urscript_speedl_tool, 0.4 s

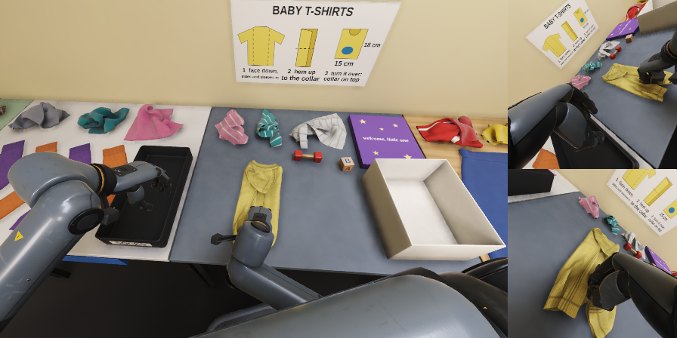R 4 647 261, 1 100 0, 19 0 98, 0, tips 17 44 121, 25 59 124, 6 58 123, -13 56 121. L -237 462 267, 1 100 0, -47 0 -88, 36, tips 16 -20 124, 26 -72 125, 6 -73 125, -15 -73 121. Base. Head -14 53. Camera 663, 0 79 61, 100 0 0

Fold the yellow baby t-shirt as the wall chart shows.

speedl(in_tool([0.000, -0.001, -0.013, 0.00, 0.00, 0.00]), a=5) # right
rq_move(255) # right
set_thumb([0.000, 0.000, 0.000]) # right
set_index([0.000, -0.003, -0.002]) # right
set_middle([0.000, -0.003, 0.000]) # right
set_ring([0.001, -0.003, 0.001]) # right
speedl(in_tool([0.000, 0.000, 0.000, 0.00, 0.00, 0.00]), a=5) # left
rq_move(160) # left
set_thumb([0.000, 0.000, 0.000]) # left
set_index([0.000, 0.000, 0.000]) # left
set_middle([0.000, 0.000, 0.000]) # left
set_ring([0.000, 0.000, 0.000]) # left
set_base([0.000, 0.000, 0.000])
set_head([0.00, 0.00])
